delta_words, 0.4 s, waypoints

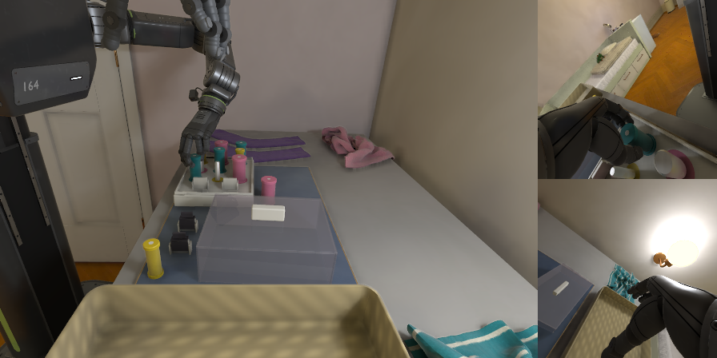R -91 9 285, 0 100 0, 99 0 -13, 81, tips 13 -10 103, 18 89 104, 3 90 105, -11 90 102, -24 88 86. L -161 272 653, -3 100 -1, 38 2 92, 32, tips 12 -16 105, 21 -62 105, 6 -61 105, -9 -35 47, -18 -34 43. Base. Camera 1143, 2 43 90, 100 -5 0

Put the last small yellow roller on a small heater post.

R right 0 L up 37 near 26 open 6t500502500i499497500m500497500r500501507l500501506 B500500500
